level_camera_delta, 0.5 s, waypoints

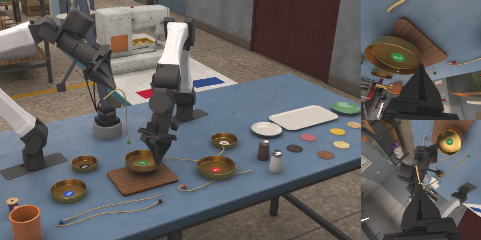R -188 503 1282, 82 56 -8, -44 73 53, 0. L -57 732 1256, -22 89 -40, 87 -1 -50, 2. Camera 782, 1 43 90, 100 -1 0

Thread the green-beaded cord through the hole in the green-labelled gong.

R561512575495487515500 L508514498499489501498
